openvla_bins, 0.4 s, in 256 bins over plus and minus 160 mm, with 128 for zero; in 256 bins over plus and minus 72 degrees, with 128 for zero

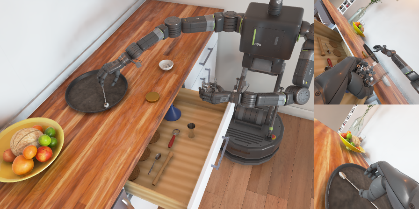R -263 -111 1445, -35 81 47, -79 2 -62, 46, tips 15 16 125, 21 77 125, 4 77 125, -12 75 122, -28 79 109. L 257 -94 1433, -57 -55 61, 82 -46 35, 51, tips 14 -16 123, 21 -86 124, 4 -77 127, -13 -83 121, -30 -87 110. Camera 1254, -9 -69 -71

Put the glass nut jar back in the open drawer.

199 113 105 135 122 113 241 128 115 128 128 140 128 128 141 128 128 145 127 128 138 125 128 128 128 128 128 128 96 128 128 128 128 128 128 128 128 128 128 128 128 128 128 128
